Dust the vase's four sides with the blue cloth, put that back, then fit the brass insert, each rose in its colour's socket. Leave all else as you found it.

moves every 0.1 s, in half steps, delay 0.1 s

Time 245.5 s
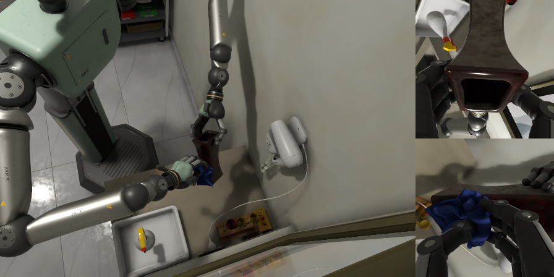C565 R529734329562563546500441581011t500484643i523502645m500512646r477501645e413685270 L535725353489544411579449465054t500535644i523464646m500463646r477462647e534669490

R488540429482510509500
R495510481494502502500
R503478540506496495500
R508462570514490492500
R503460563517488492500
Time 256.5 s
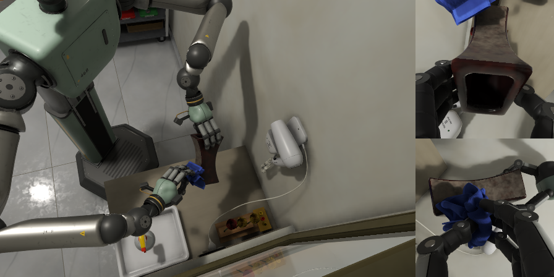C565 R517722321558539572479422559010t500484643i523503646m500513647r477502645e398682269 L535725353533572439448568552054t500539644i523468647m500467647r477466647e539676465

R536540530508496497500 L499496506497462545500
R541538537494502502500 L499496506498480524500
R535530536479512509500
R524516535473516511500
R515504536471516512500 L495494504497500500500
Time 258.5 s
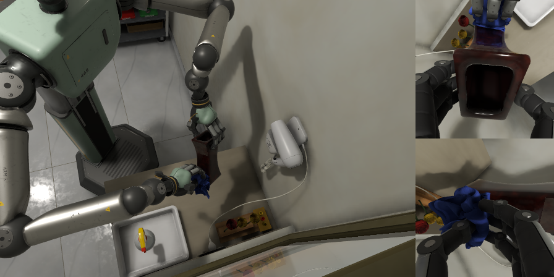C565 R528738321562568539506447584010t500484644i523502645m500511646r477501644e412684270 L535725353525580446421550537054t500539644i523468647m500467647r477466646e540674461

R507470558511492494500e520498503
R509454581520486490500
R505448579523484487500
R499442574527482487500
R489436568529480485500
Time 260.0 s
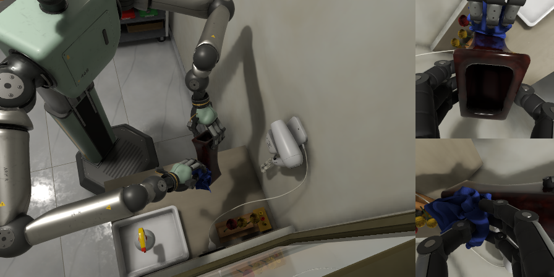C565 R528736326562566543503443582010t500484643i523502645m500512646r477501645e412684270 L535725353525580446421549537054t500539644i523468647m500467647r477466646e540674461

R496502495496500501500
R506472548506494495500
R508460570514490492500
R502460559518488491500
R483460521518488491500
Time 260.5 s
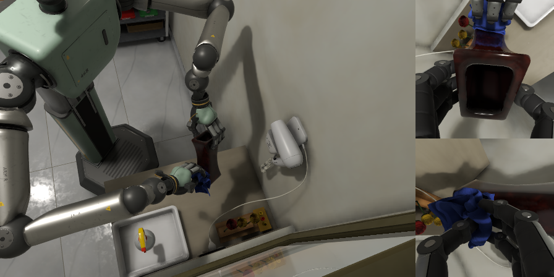C565 R529735327562565543502443582010t500484644i523502645m500512646r477501644e413684270 L535725353525580446421549537054t500539644i523468647m500467647r477466646e540675461

R465460484520486490500
R455460464525484486500
R452462461526482485500 L496496501497500500500
R463468468525482486500
R475476481520486490500
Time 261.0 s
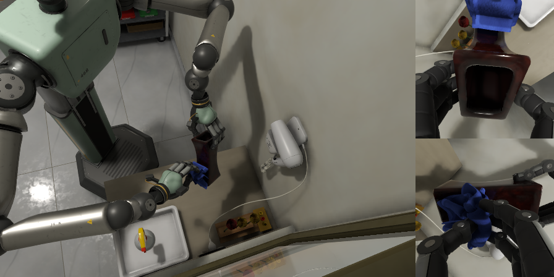C565 R520725324561548564486428568010t500484643i523502646m500512647r477502645e400682269 L535725353525580446421550537054t500539644i523468647m500467647r477466646e540675462

R490488493511492494500
hold
Lm500524493r500520496
hold
R496498505
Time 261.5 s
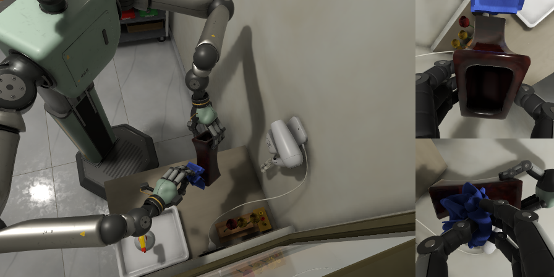C565 R517722321558539572479422559010t500485643i523503646m500513647r477502645e397682268 L535725353525580445421550537054t500539644i523468647m500467647r477466646e540675462

hold
hold
R500498503500502500500 L500498503499502498500
R497496502504512505500 L507506500504514492500
R491494502508524511500 L516516495509530483500
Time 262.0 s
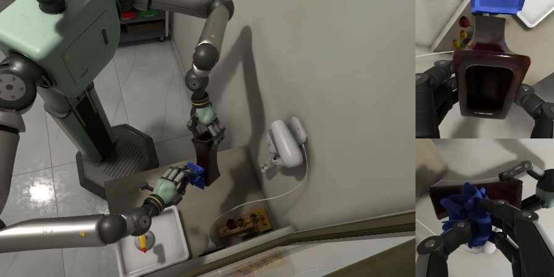C565 R517722321559539571479422560010t500485643i523503646m500513647r477502645e397682269 L535725353525580445422550537054t500539644i523468647m500467647r477466646e540675462

R487490500513538520500 L523526490515548473500
R486490498515550526500 L529534485519560465500e499498488
R488492497516554528500 L533538485521564461500e499494483
R487498493516554528500 L536538485521566461500e500494480
R483516481517556529500 L536540485523568465500
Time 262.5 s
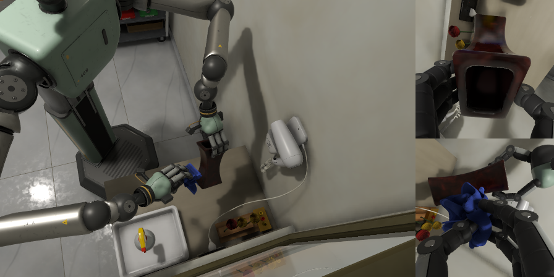C565 R515720319573545551516415551010t500484643i523501645m500512646r477503646e387679269 L542734349522583449461556573054t500539644i523468647m500467647r477466646e540675459

R479534469517556529500 L535536483524568469500
R473554455519556531500 L534534482525568473500
R470568445519556531500 L532536483527570477500
R469574440517556529500e506504501 L532536483529570475500
R471574442517556529500e514508499 L531536484529570475500
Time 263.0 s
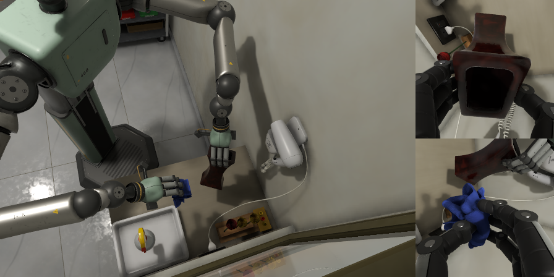C565 R510732308577560520558420517010t500484643i523501644m500512646r477503646e382678269 L552746344515589458529537588054t500539644i523468647m500467647r477466647e540672448

R472576443517556529500e524516499 L528538484529570478500
R476576445517556529500 L525540486527566479500
R483576448515556529500 L526552488522558486500
R492578453515558529500 L527570489520550493500
R500580460515560529500 L524578492516546495500
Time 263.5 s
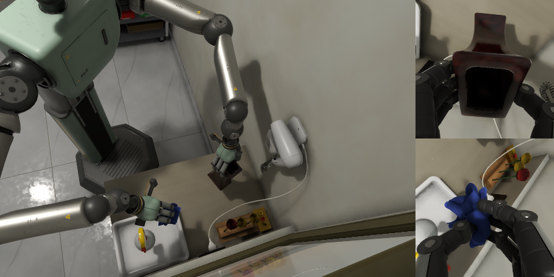C565 R503754291561579494574440471010t500484643i523500644m500512646r477503646e388682269 L560759339511596474581507558054t500539644i523468647m500467647r477466647e535669427

R506580465513560527500 L517572492513538497500
R513582467512558526500 L509562498509522498500
R518584471511560524500 L503550500
R519584473512560526500e614544537 L499544506
R521582474511558524500e614536544 L498540507
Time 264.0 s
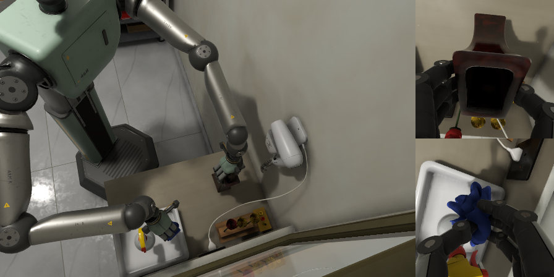C565 R505778280532592479558464427010t500484643i523500644m500512646r477503646e412696274 L565779336506598482594500534054t500539644i523468647m500467647r477466647e524679410

R515576481509550521500 L498522507499500498500
R509570486508538517500
R500560490507522510500
R495554496508510504500
R492550499506502501500
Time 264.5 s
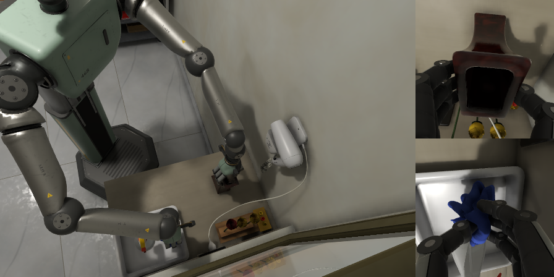C565 R509798274507598481531480407010t500484643i523500644m500512646r477503646e433704285 L565785336507598481594500534054t500539644i523468647m500467647r477466647e522683408

R493550500506500501500
R493552500506500501500 L496496505
R496552501506502501500i500486492 L498496507503500500500
R494548499506502501500
R493540500 L496494505
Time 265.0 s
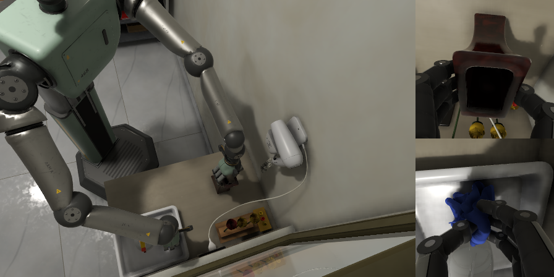C565 R508813273505599487531486406010t500484643i523499644m500511646r477503646e436709290 L565785337506598482594500534054t500539644i523468647m500467647r477466647e521683407

R492522503503500500500
hold
R500496503500502500500
hold
hold
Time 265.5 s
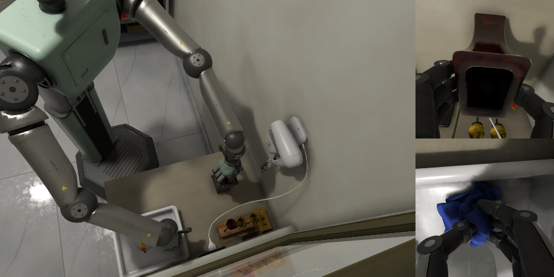C565 R507819273504599489531488406010t500484643i523499644m500511646r477503646e439711293 L565785337507598483594500534054t500539644i523468647m500467647r477466647e520683406

R497498502
hold
L496494508
hold
L496494508
hold
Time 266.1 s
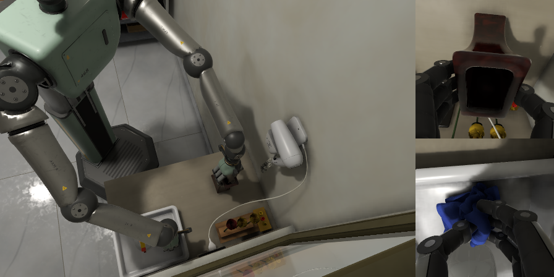C565 R507819273504599489531488406010t500484643i523499644m500511646r477503646e439711293 L565785337507598483594500534054t500539644i523468647m500467647r477466647e521683407

hold
hold
R499494498497502500500t500528485i500492496m500486494r500487493 Lt500462488i500521495m500521493r500517497
R501492494494502499500t500502499i500518504m500509502r500514502 Lt500466490i500518495m500519494r500515497
R502490493493500498500t500469504i500541506m500531504r500539504 Lt500468492i500517496m500518495r500514498
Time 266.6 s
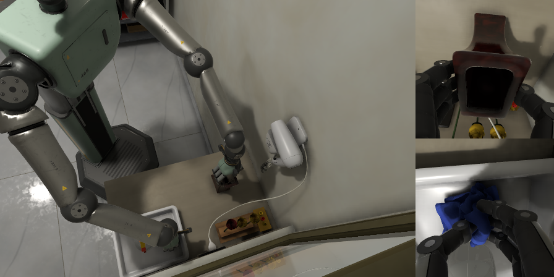C565 R507819272504599488531487406010t500484643i523500644m500512646r477503646e438711293 L565785337507598483594500534055t500539644i523467647m500467647r477466647e521683407

R502490493493500498500t500456502i500554502m500539502r500547502 Lt500470493i500516496m500517495r500513498
R501490492493502498500t500454499i500547498m500536499r500541499 Lt500472494i500516497r500512499
R502490493493502498500t500473497i500528496m500524496r500527496 Lt500473494i500515497m500516496
R501490494493500498500t500488498i500511498m500512497r500514497 Lr500512498
R501486494493500498500 Lt500474494r500511498
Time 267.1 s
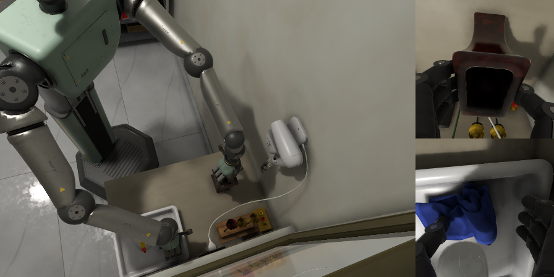C565 R508817270506598482530480406096t500442645i523557647m500555647r477554647e437710291 L565785337507598483594500534055t500539644i523467647m500466647r477466647e521683407

R503470498t500499500m500502500r500502500e503486490 Lt500474495i500514497m500515496
R506448501497500500500e503476485
R505432504 Lt500475495
R506426505
R509426508500498500500
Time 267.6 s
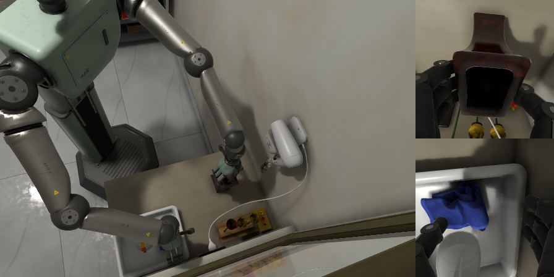C565 R510806269507597479529477407100t500441645i523558647m500558647r477558647e435706287 L565785337507598483594500534055t500540644i523467647m500466647r477466647e521683407

R514426512497494500500
R519428518492484499500
R527428522488472497500
R532428526486466498500
R536430528486466498500e518470494
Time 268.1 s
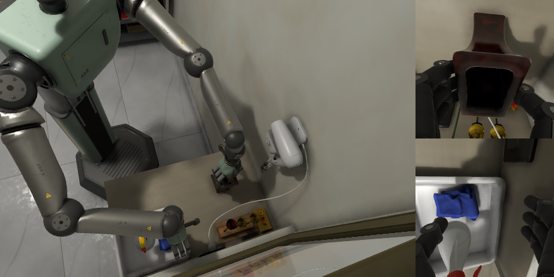C565 R516784273514595473546469416100t500440645i523558647m500558647r477558647e434699282 L565785337507598483594500534055t500540644i523467647m500466647r477466647e521683407

R542434528485466497500
R547438525485466497500 L498496507
R555442526485466497500 L504500502494500499500
R560446522485468497500 L510504500490500497500
R567448522485466497500 L511508502492500496500
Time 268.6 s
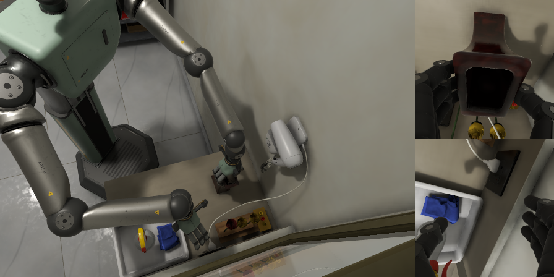C565 R528770279525591466566458437100t500440645i523558647m500558647r477558647e439693282 L566786336507598480594500534055t500540644i523467647m500466647r477466647e521684408

R567452519485468497500 L507508502493500498500
R555462516488474497500 L500504500
R537472512492480496500 L498502504
R517482509 L495500504
hold
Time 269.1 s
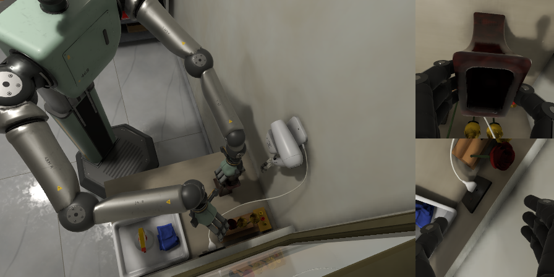C565 R543760282536586464577451460100t500440645i523558647m500558647r477558647e446688285 L568788336508597476594500534055t500540644i523467647m500466647r477466647e521686409

R500498503
hold
Rt500503500i500498500m500498500r500499500 L496500505t500481497i500510499m500511498r500508499
Rt500506500i500495500m500495500r500495500 Lt500493500i500503500m500504500r500503500
Rt500509500i500491500m500491500r500492500 L494498505t500501500i500499500m500499500r500499500
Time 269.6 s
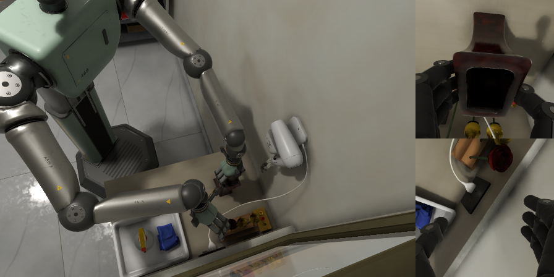C565 R544760283537586464577450459099t500441645i523557647m500558647r477558647e446688285 L568788336508597476594500534056t500540645i523467647m500466647r477466647e521686408

Rt500511500i500489500m500489500r500490500
Ri500489500m500489500r500489500 Li500499500m500499500r500499500
Rt500506500i500488500m500489500r500488500 Lt500500499i500499500m500499500r500499500
Rt500505500i500488500m500488500r500488500 L495492506t500502500i500497500m500497500r500497500
Rt500506500i500488500m500488500r500488500 L494472509t500506500i500491500m500491500r500492500
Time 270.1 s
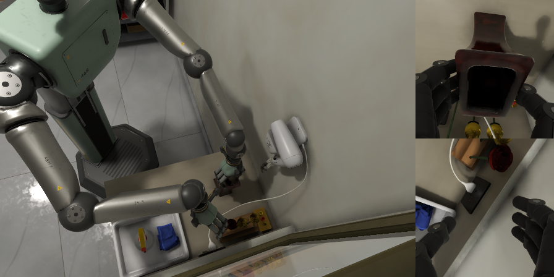C565 R544760283537586464577451459073t500452645i523542647m500543647r477543647e446688285 L568789336508597476594500534060t500543644i523466647m500465647r477464647e521686408

Rt500507500i500495500m500494500r500490500 L494448515t500510501i500488500m500488500r500489500
Rt500508500i500495500m500495500r500495500 L487432523t500514500i500486500m500487500r500487500e542446546
Rt500510500i500496500m500496500r500496500 L476430534498498501500t500513500i500487500m500488500r500488500
Rt500502500i500499500m500499500r500498500 L456454551493492508500t500509500i500490500m500490500r500490500
Rt500501500i500499500m500499500 L437482566486486511500t500503500r500494499
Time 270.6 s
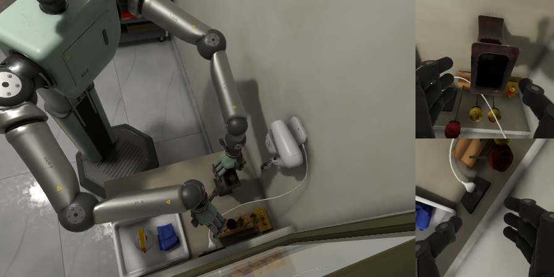C565 R543760282537586464577450459053t500462645i523532647m500533647r477532647e446688285 L564774340508597475594501535090t500557645i523449647m500449647r477449647e531675420

Rt500502500i500499500m500499500 L426502571483484513500t500499500
Rt500505500m500498500 L422508572483484513500
L419512572483484513500
Ri500498500m500498500r500498500 L417514573483484513500e501526607
Rt500511498i500494499m500494499r500494499 L418512570483484513500
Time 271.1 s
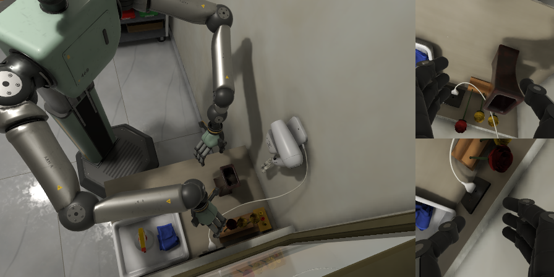C565 R544760283537586464577450459048t500465645i523532647m500531647r477531647e446688285 L544776359503592461586518548094t500557645i523445647m500445647r477445646e539679454

Rt500501500i500499500m500499500r500499500 L417512569483484513500
Ri500501500m500501500r500501500 L417512566481482515500
Rr500503500 L414512568479480516500
Rt500498500 L415510563478480517500e462526599
L415508560478478517500e456522591
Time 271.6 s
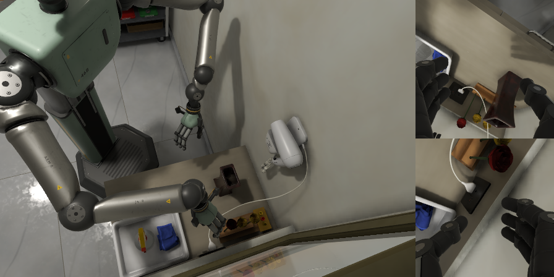C565 R544760283537586464577450459045t500467645i523530646m500530646r477530647e446688285 L519779379499583444571540558094t500557645i523445647m500445647r477445646e531688488

L416508554477478515500e450524586
L417510553477478515500e446524581
L434508543480482513500e457518558
L452504529486488508500
L475502514494494505500
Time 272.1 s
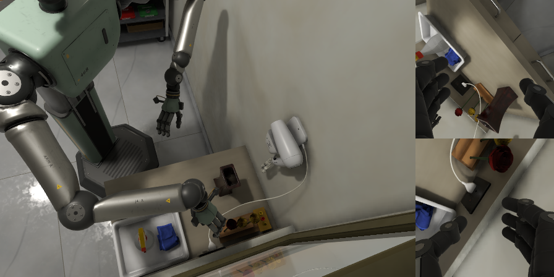C565 R543759283537586464577450459046t500467645i523531646m500530646r477531647e447688285 L501781390501572430555558560094t500557645i523445647m500445647r477445646e520693505

L491500504497498502500
hold
hold
hold
hold
L496500498
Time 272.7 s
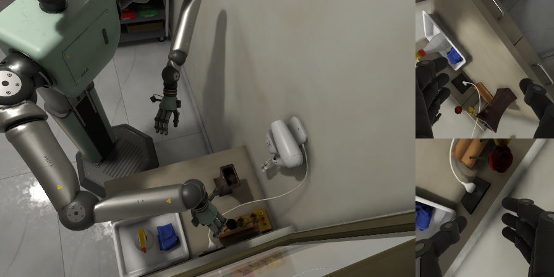C565 R544760283537586464577450459046t500467645i523531646m500530646r477531647e447688285 L499781391501570429553560560094t500557645i523445647m500445647r477445646e518694508

R496498498 L496500495
hold
R497498500 L499498498
hold
hold
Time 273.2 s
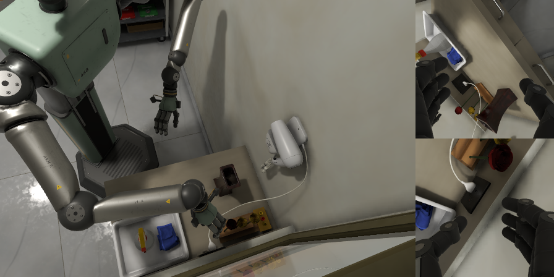C565 R543760283537586464577451459046t500467645i523531646m500531646r477531647e446688285 L499781390501570429553560560094t500557645i523445647m500445647r477445646e518694507

hold
R494498499
R493498498 B501500502
R489498496 B501500503
R489498496500502500500 B501500504
R485498494 B502500505
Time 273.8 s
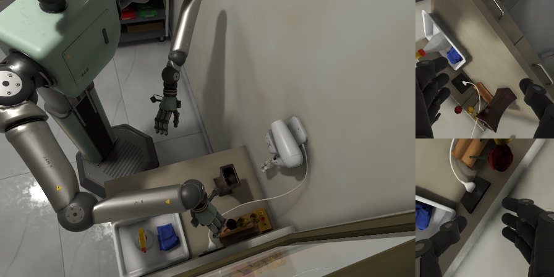C565 R543760283537586464577451460046t500467645i523531646m500531646r477531647e446688284 L500781391501570429552560560094t500557645i523445647m500445647r477445646e518694508

R481498492500502500500 B502500506
R479498488500504500500 B503501507
R476498488e488494491 B503501508
R476498488498504501500 B503500509
R474498484 B503500510
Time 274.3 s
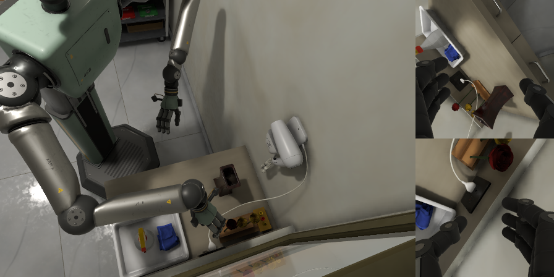C565 R543759283537586464577450460046t500467645i523531646m500531646r477531647e447688282 L502781393503570429551560561094t500557645i523445647m500445647r477445646e517694510

R467498484500504500500 B504501511
R465498481502506499500 B505501512
R466498482500506500500 B505500513
R465498480500506500500 B505500514
R460498479500506500500 B505501515
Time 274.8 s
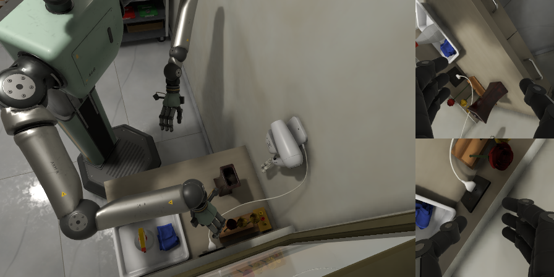C565 R543759283536586464577450460046t500467645i523531646m500531646r477531647e449688279 L504781396506570429548560564094t500557645i523445647m500445647r477445646e515694513

R456498476500506500500 B506501515
R455498476500506500500 B506501516
R455498476500506500500 B506501517
R454498474500508500500 B506501518
R449498472500508500500 B507501519
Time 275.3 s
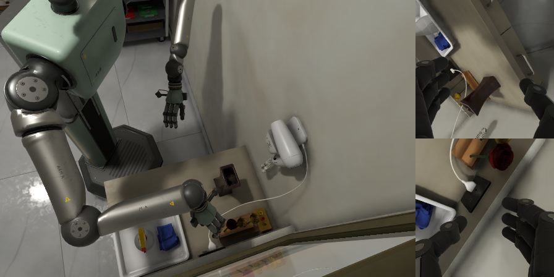C565 R543759283537586464577450460046t500467645i523531646m500531646r477531647e450687275 L508781401510570429544560566094t500557645i523445647m500445647r477445646e512694518

R447498470498508501500 B507501520
R447498469498508501500e463490481 B507501520
R446498469500508500500e461486482 B508501521
R443498470500508500500 B508501521
R441498470500510500500 B508501522
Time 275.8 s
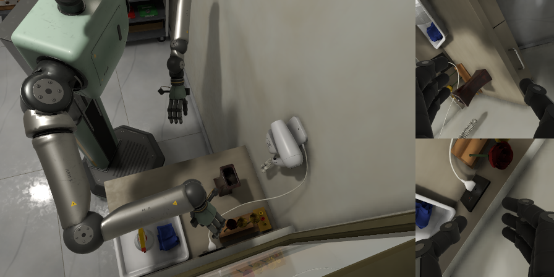C565 R543759282537586464577450460046t500467645i523531646m500531646r477531647e453685271 L513781407516570430539560570094t500557645i523445647m500445647r477445646e507694524

R441498468500510500500 B508501522
R439498466500510500500 B508501523
R439498467500510500500 B508501523
R437498467500508500500 B509501524
R437496464500508500500 B509501524
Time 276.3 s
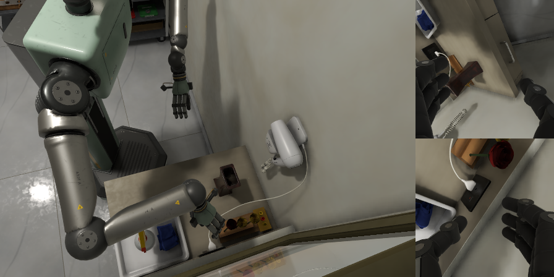C565 R542759282537586464577450460046t500467645i523531646m500531646r477531647e456682268 L517781414522570432533560573094t500557645i523445647m500445647r477445646e502694531

R437498465500510500500 B509502524
R435498465500510500500 B509502525
R432498465500510500500 B509501525
R436498467500510500500 B509501524
R432498463501510502500 B509501525
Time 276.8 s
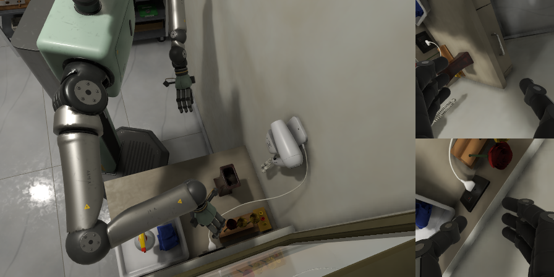C565 R542759282537586464577450460046t500467645i523531646m500531646r477531647e459676266 L522781423528570434526560575094t500557645i523445647m500445647r477445646e495694537

R435498463500510500500 B509501525
R434498464500510500500 B509501525
R433498465500510500500 B509502525
R434498464500510500500 B509502526
R433498465498510500500 B509501525
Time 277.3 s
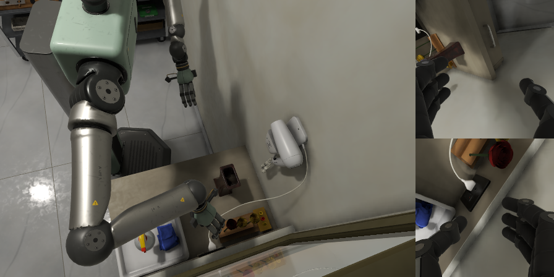C565 R542760282537586464577450460046t500467645i523531646m500531646r477531647e462666265 L525781431534570437518560578094t500557645i523445647m500445647r477445646e488694543

R434498466498510500500 B509501525
R437498464500510500500 B509501524
R436498465502510500500 B509501524
R436498466500510500500e448466503 B509501524
R437498467500510500500e452468504 B508502524
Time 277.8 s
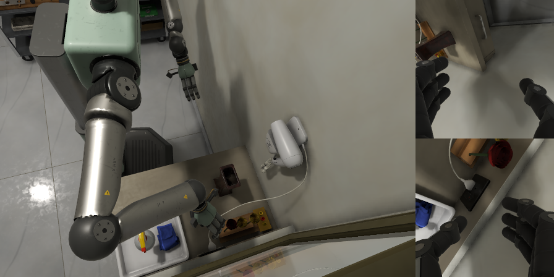C565 R542760282536586464577450460046t500467645i523531646m500531646r477531647e467655268 L528781441540570441511560579094t500557645i523445647m500445647r477445646e480694548

R438496468500508500500 B508502523
R439498468500508500500 B508501522
R441498469500508500500 B508501522
R442498468500508500500 B508501522
R446498469500508500500 B508501521
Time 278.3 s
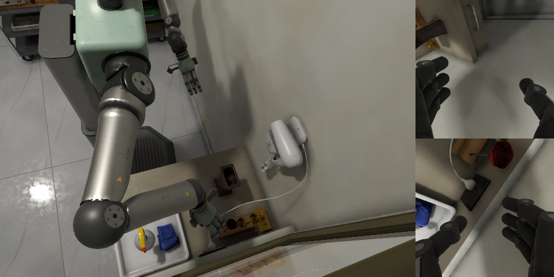C565 R542760283536586464577451460046t500467645i523531646m500531646r477531647e471645273 L529781449545570445504560580094t500557645i523445647m500445647r477445646e472694552

R445498471500508500500 B508501521
R447498472500508500500 B507501520
R448496473500508500500 B507501519
R450498472500508500500 B507501519
R450498474500508500500 B507501518
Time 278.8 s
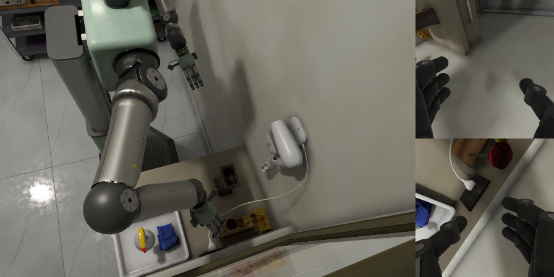C565 R542759283536586464577451460046t500467645i523531646m500531646r477531647e478635280 L530781458549570449498560580094t500557645i523445647m500445647r477445646e464694556

R454498475500508500500 B506501517
R456498477500506500500 B506500517
R458498478500506500500 B505500516
R461498478500506498500 B505501514
R463498478500506498500e475490506 B505501513
